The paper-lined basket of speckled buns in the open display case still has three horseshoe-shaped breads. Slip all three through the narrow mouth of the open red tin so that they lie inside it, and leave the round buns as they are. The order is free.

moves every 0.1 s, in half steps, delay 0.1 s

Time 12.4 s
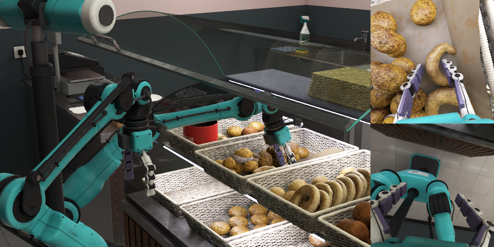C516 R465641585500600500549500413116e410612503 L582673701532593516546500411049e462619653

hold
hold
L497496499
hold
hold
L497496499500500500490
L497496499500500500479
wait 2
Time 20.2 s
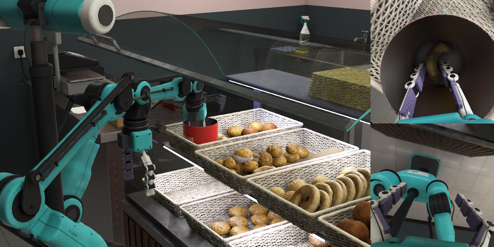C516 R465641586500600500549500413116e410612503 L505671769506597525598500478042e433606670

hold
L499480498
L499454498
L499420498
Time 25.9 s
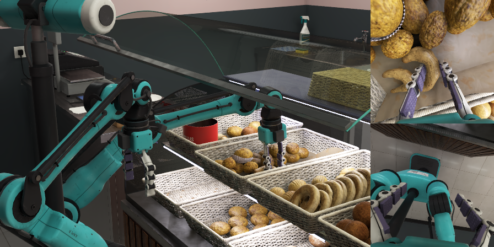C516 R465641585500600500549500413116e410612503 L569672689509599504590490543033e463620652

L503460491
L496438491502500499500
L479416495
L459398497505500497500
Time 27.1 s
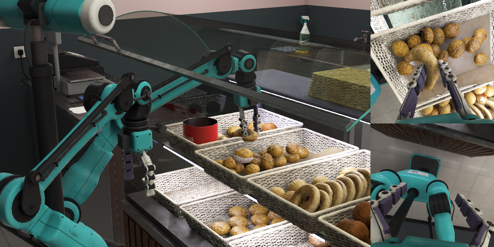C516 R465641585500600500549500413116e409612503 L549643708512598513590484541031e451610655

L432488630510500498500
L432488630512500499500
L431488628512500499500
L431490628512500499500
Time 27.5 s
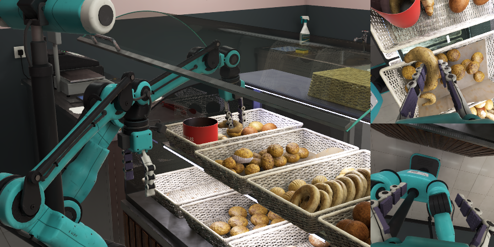C516 R465641585500600500549500413116e409612503 L539642729513597519590480540031e446609661

L427490626510500498500
L423492624510500498500
L419494622510500498500
L418496620510500498500
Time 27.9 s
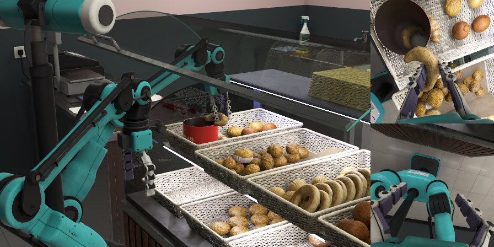C516 R465641586500600500549500413116e409612503 L527641750514596524589477539031e443610667

L423496610509500499500
L433496593509500499500
L452496567
L472496537
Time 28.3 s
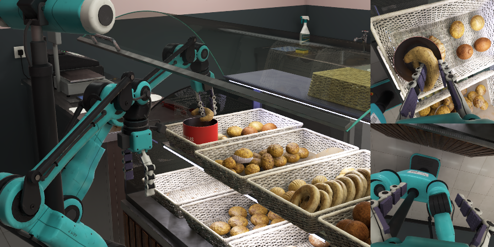C516 R465641586500600500549500413116e409612503 L516641766515595528589475537031e439611674

L487494514503500501500
hold
hold
hold
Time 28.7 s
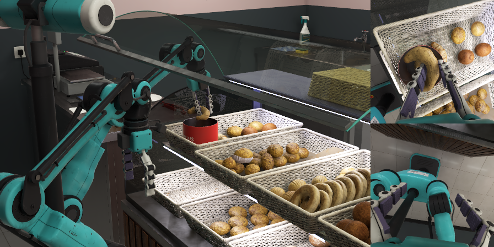C516 R465641586500600500549500413116e410612503 L513640771515594529589474537031e438612676

hold
hold
L499496496
L501496494
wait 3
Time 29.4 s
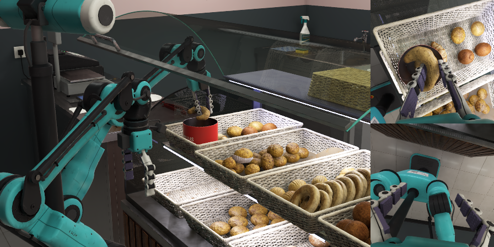C516 R465641586500600500549500413116e410612503 L513640771515594530589474537031e438612676

L501516497
L501536497
L501556497
L499564496
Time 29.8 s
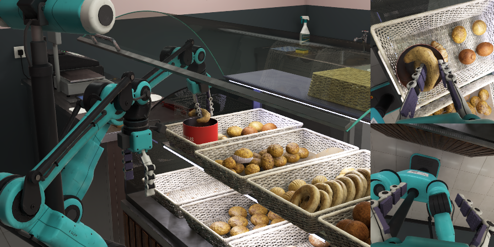C516 R465641586500600500549500413116e410612503 L513644771515594530589474537031e437611675

L501568497
L501566497
L499558498
L499548498
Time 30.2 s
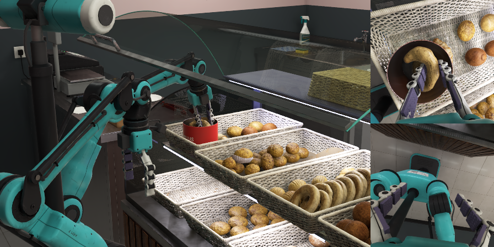C516 R465641586500600500549500413116e410612503 L514654771515594530589474537031e435607672

L498540497
L498532497
L498522497
hold
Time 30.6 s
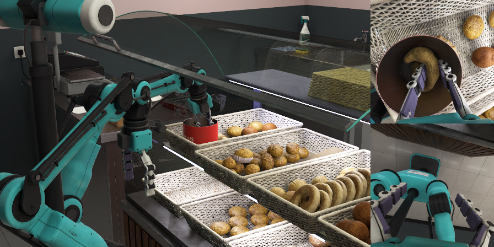C516 R465641586500600500549500413116e410612503 L513663771515594530589474537031e434607671

hold
L499496498
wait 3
L499496498500500500511
hold
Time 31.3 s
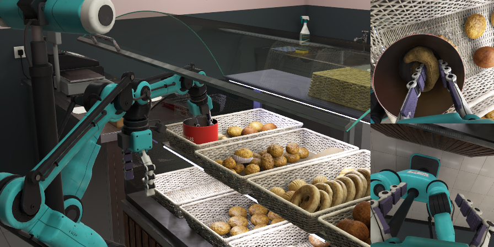C516 R465641586500600500549500413116e410612503 L513664771515594530589474537031e434607671

hold
hold
L499492498
L499468498
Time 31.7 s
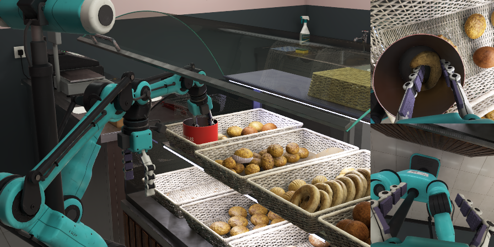C516 R465641586500600500549500413116e410612503 L513664771515594529589474537042e434607671

L498438497
L498406497
L500386493
L507382478498500501500
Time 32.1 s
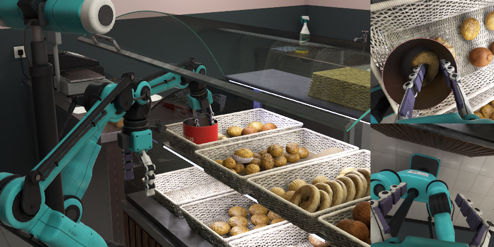C516 R465641586500600500549500413116e410612503 L513657771515594529589475537042e434607672

L517392454497500502500
L533426421495500503500
L547462392492498503500
L558488372491498504500
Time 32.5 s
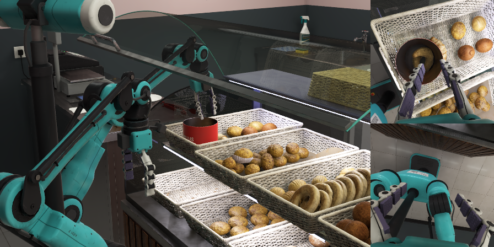C516 R465641586500600500549500413116e410612503 L516640766514595527590476537042e439612674

L559500364489498505500
L559506364487498506500
L557510365487498506500
L557514365486498505500
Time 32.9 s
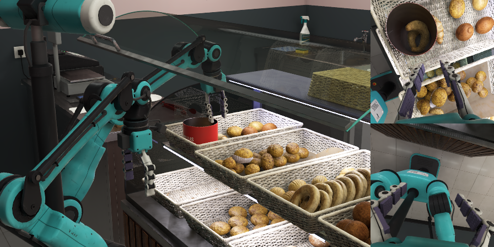C516 R465641585500600500549500413116e410612503 L525639745511597523590481540042e441608666

L557514365486498505500
L557514365486498505500
L559514367487498506500
L557514365487498506500
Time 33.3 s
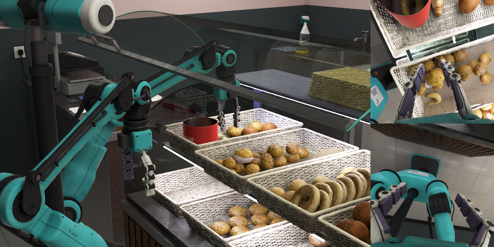C516 R465641585500600500549500413116e410612503 L534641726508598517590486542042e444606658

L557514365487498506500
L557516365485498506500
L555518369485498506500
L553530376486498505500
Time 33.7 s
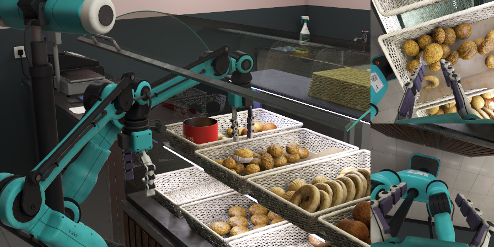C516 R465641585500600500549500413116e410612503 L545645701504600509590493544042e449608653

L548540387488498504500
L540548404491498504500
L531546425492500503500
L519532453494500502500
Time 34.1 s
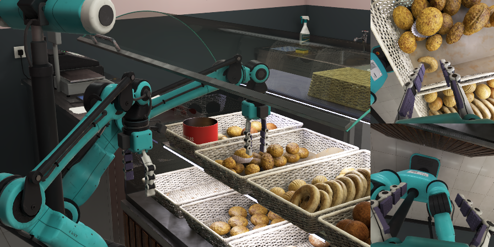C516 R465641585500600500549500413116e410612503 L553650684501600503589498545042e454611648

hold
hold
hold
hold
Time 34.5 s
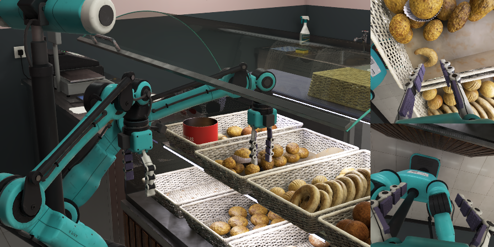C516 R465641585500600500549500413116e410612503 L556655676500600500589500545042e456611647

hold
hold
L497498502
L495498503
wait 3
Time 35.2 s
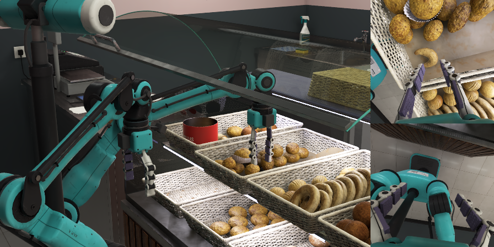C516 R465641585500600500549500413116e410612503 L556655677500600500589500545042e455611647

hold
L497522499500496500513
L497548502500492500500
L497568502500490500500
L497570502
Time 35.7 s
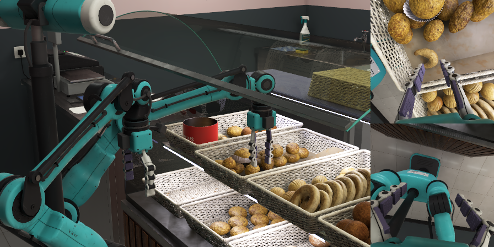C516 R465641585500600500549500413116e410612503 L556659677500600500588500547043e455610647

L497564499
L497556499
L497538499
hold
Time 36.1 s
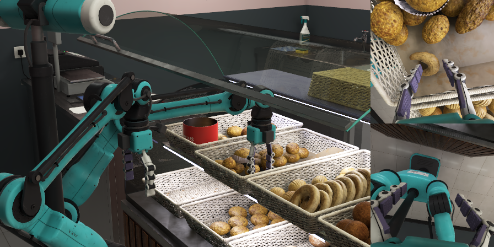C516 R465641585500600500549500413116e410612503 L556670677500600500587500549055e453609646

hold
L497498499
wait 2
L497496499500500500476
hold
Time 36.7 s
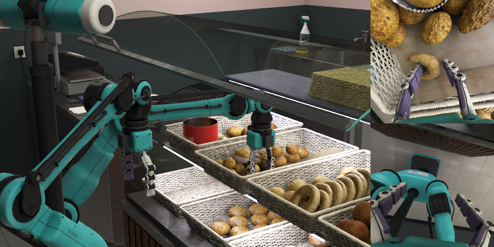C516 R465641585500600500549500413116e410612503 L556673677500600500587500549055e453609646

hold
hold
hold
hold
